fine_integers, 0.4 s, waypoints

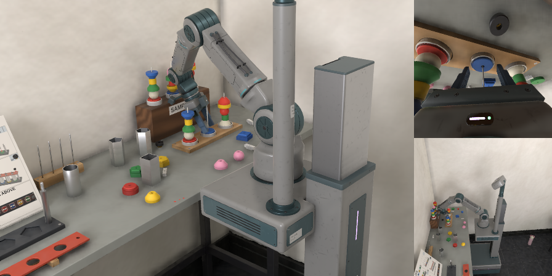R 533 -170 45, -38 -21 -90, 47 -88 1, 63. Base. Camera -842 1127 789, 67 -63 -39, -70 -71 -5
53299,-17001,4497,28694,7155,-6457,6305,0,0,0

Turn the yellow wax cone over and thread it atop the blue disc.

53701,-16736,8640,28696,7156,-6455,6305,-1,-3,1
